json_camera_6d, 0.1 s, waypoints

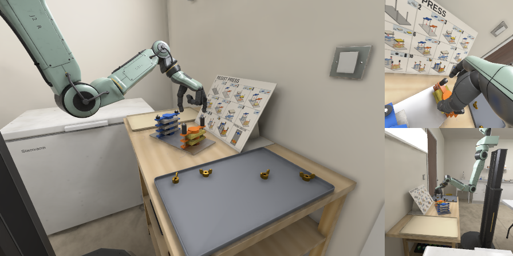R 0 -85 801, 2 92 38, 99 4 -16, 53, tips 19 8 149, 20 109 150, 8 52 89, -13 48 80. Base. Camera 373, -2 -93 -37
{"arm": {"position": [0.000, -0.085, 0.801], "rotation": [0.161, -0.381, 0.910, 0.987, 0.043, -0.156], "gripper": 0.053, "thumb": [0.019, 0.008, 0.149], "index": [0.020, 0.109, 0.150], "middle": [0.008, 0.052, 0.089], "ring": [-0.013, 0.048, 0.080]}, "base": [0.000, 0.000, 0.000]}

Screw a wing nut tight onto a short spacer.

{"arm": {"position": [0.086, -0.031, 0.695], "rotation": [0.475, -0.342, 0.811, 0.880, 0.156, -0.449], "gripper": 0.027, "thumb": [0.019, 0.026, 0.149], "index": [0.020, 0.089, 0.150], "middle": [0.008, 0.053, 0.088], "ring": [-0.013, 0.048, 0.080]}, "base": [0.000, 0.000, -0.001]}
